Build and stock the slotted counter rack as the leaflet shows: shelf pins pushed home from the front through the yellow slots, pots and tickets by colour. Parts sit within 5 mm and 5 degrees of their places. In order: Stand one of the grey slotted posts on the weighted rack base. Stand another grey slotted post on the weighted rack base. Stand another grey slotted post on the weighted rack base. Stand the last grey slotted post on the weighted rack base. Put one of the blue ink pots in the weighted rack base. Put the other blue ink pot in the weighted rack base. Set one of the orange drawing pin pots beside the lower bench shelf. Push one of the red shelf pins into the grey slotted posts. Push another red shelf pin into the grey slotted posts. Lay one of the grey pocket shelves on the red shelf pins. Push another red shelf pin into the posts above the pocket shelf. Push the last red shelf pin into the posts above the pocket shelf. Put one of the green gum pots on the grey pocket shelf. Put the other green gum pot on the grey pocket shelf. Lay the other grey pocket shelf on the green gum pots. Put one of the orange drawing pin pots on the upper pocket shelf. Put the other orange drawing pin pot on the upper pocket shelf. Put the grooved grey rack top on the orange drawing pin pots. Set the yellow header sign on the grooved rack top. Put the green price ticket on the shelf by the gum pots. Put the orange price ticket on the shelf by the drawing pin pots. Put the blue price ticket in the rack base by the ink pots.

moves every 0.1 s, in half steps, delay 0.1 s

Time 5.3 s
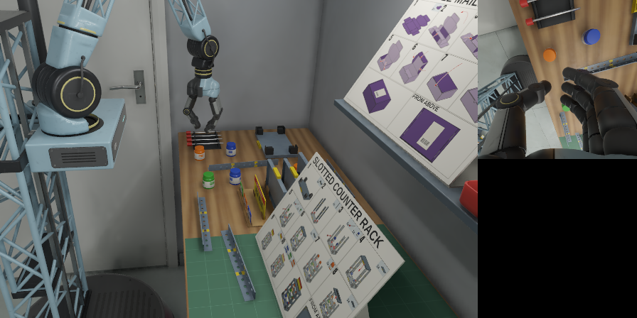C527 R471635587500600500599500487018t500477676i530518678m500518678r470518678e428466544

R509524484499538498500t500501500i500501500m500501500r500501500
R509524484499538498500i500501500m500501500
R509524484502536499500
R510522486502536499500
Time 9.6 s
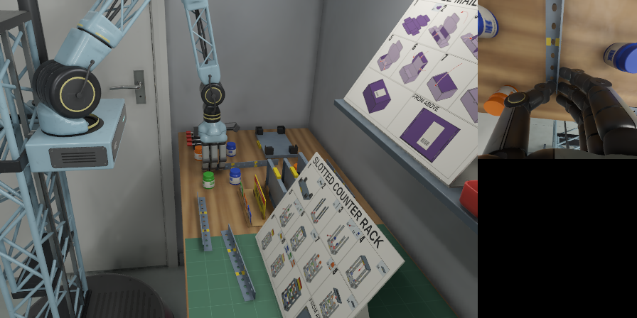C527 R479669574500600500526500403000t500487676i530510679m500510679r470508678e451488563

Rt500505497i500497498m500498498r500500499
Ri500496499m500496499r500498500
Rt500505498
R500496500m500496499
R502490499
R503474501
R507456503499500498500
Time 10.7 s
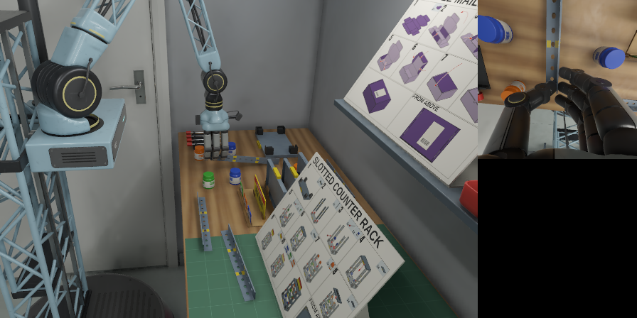C527 R483653575501600499525499403000t500488675i530510678m500510678r470506677e435477560

R556394515489500498500
R564398517489500498500
R571406519489500498500m500494497
R577416521489500498500
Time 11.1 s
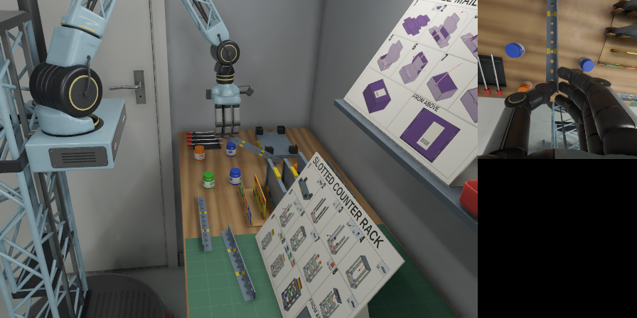C527 R494632578502600493525493403000t500488675i530507677m500510679r470506677e424472559

R586424524488500496500
R594432525488498496500
R601440528491498497500
R610450530493500497500
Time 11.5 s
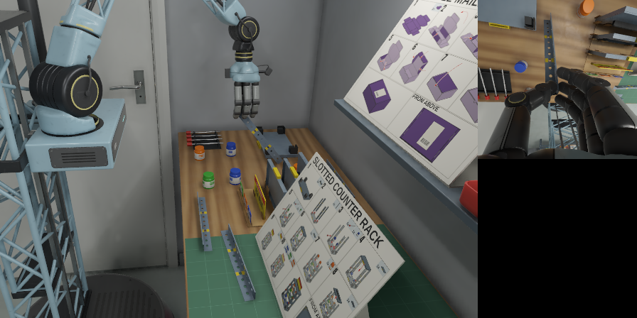C527 R512617583504599485526485405000t500489675i530507677m500510678r470506677e426475562

R611460529493500497500
R611472529
R597482526
R578490519
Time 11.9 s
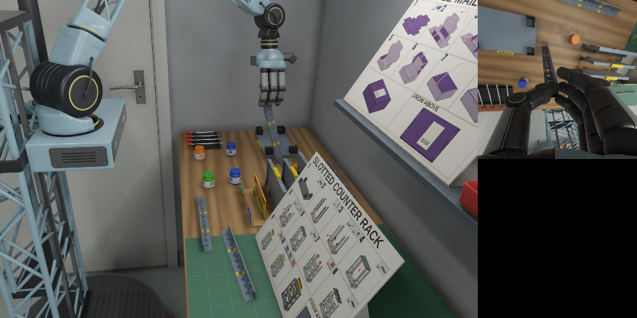C527 R534609589505598482525481405000t500488675i530507677m500510678r470506677e438484569

R554494512
R533496506
R517498503
R507498503
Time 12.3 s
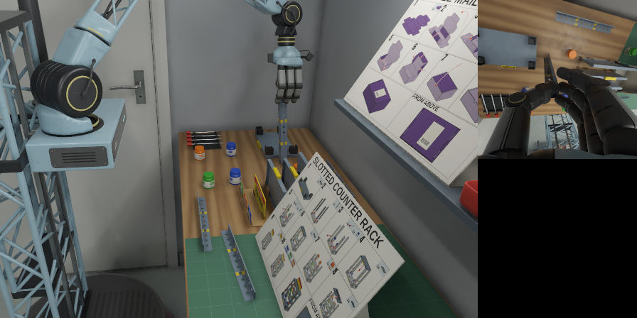C527 R544608592505598482525481405000t500488675i530507677m500510678r470506677e443488570

hold
hold
R499498498
Rt500509496i500496498m500491496r500497498
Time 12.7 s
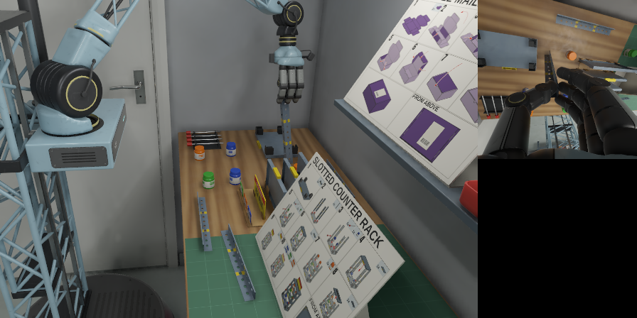C527 R545608592505598482525481405000t500488675i530507677m500510678r470506677e443488571

Rt500516492i500492496m500487494r500493496
R500496500t500520490i500491496m500485493r500491496
R500494500m500484493
R500490500m500482493
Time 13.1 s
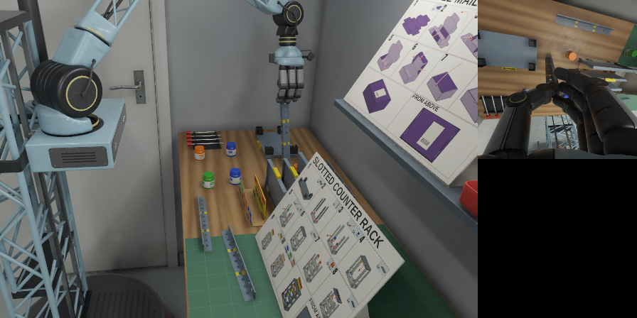C527 R545608592505598482525481405000t500492674i530499674m500512679r470499674e443488570

R499484498t500516492m500480492
R499478503500496500500i500499500m500479491r500499500
R498474508501488502500i500499500
R495474518502476503500
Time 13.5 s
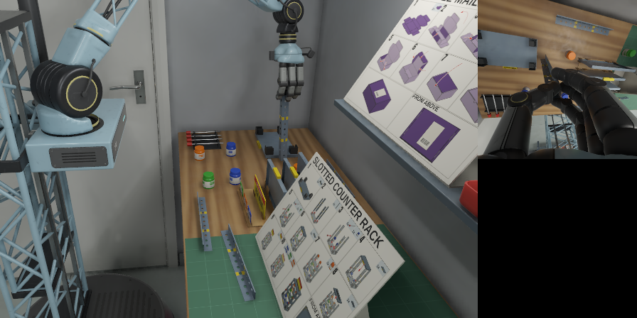C527 R545605592505598482527481406000t500494674i530497673m500513679r470496673e442486569

R495474525501466504500
R494476533502456506500i500499500m500477490r500499500
R492482542504448507500
R491488544504440507500
